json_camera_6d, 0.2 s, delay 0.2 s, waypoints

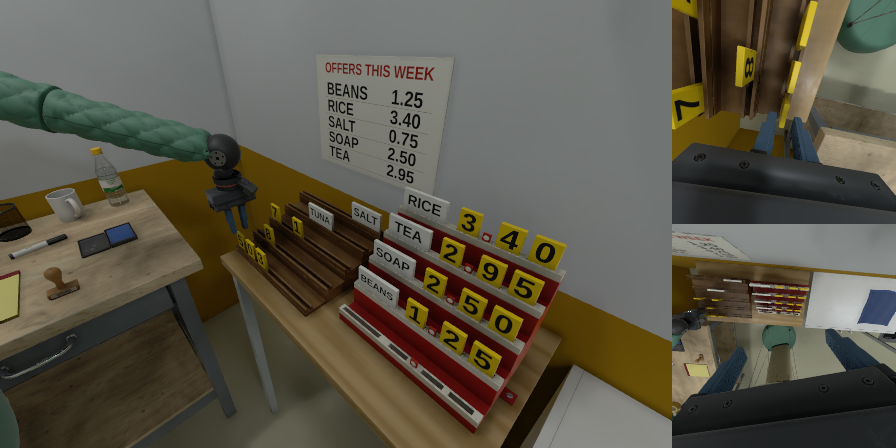R 203 -392 234, 3 85 52, 86 25 -45, 110. L -268 6 827, 3 85 53, -75 37 -55, 22. Camera 474, -3 -85 -53
{"right": {"position": [0.203, -0.392, 0.234], "rotation": [0.513, -0.463, 0.723, 0.858, 0.249, -0.450], "gripper": 0.110}, "left": {"position": [-0.268, 0.006, 0.827], "rotation": [0.663, 0.379, -0.645, -0.748, 0.367, -0.554], "gripper": 0.022}}

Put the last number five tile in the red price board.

{"right": {"position": [0.202, -0.392, 0.234], "rotation": [0.513, -0.464, 0.722, 0.858, 0.250, -0.449], "gripper": 0.110}, "left": {"position": [-0.267, 0.030, 0.842], "rotation": [0.666, 0.378, -0.643, -0.745, 0.371, -0.554], "gripper": 0.022}}
